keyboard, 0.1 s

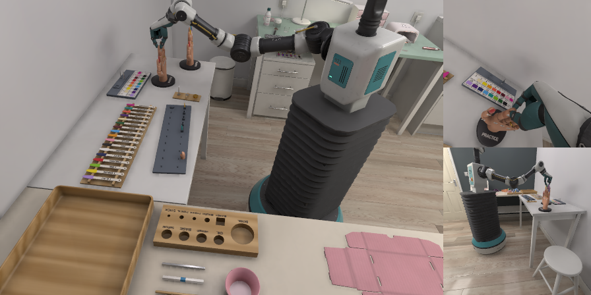R -248 530 1285, -4 100 3, -98 -4 18, 0, tips 17 39 123, 17 57 125, 7 45 63, -10 43 56, -22 42 51. Base. Camera 1516, 6 66 75, 100 -8 0

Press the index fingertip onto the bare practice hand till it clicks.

> r6
